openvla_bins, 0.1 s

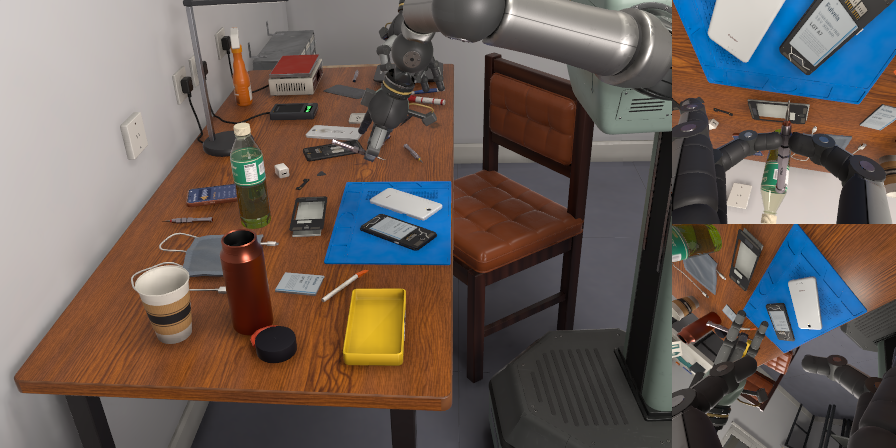R 141 -309 1565, -15 99 -1, 75 12 65, 41, tips 0 -35 133, 23 102 129, 0 24 131, -23 102 129. L 66 -142 1461, -31 74 59, -13 58 -80, 5, tips 0 13 129, 23 -85 143, 0 -10 131, -23 -86 142. Base. Camera 770, -8 -87 -49

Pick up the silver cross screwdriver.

127 131 115 116 112 121 65 128 130 128 128 128 128 128 128 128 128 128 128 131 123 126 130 143 143 0 128 128 128 128 128 128 128 128 128 128 128 128 128 128 128
